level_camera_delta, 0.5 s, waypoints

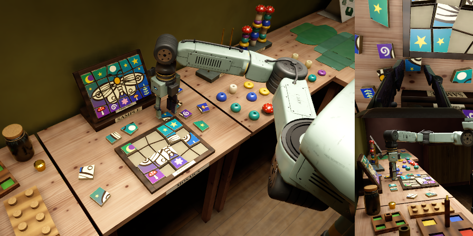R -19 694 770, 0 100 1, -74 0 -67, 47. Base. Camera 1418, 2 69 73, 100 -3 0

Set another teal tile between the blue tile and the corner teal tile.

R501510501500500500487 B500500500
